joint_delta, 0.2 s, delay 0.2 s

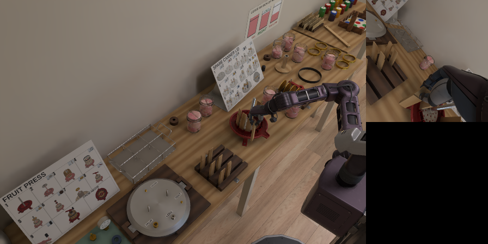R joints 119 65 -119 120 70 -57 53, 489 -219 244, 0 0 -100, 99 15 0, 4, tips 13 30 104, 20 46 106, 6 47 105, -8 34 52, -18 34 47. Torso joints 641. Base. Camera 105 755 1331, 44 -51 -74, -76 -65 0

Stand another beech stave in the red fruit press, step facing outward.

R527595548298756485020496t501505498i499497499m500498499r500500500l500500500 B500500500
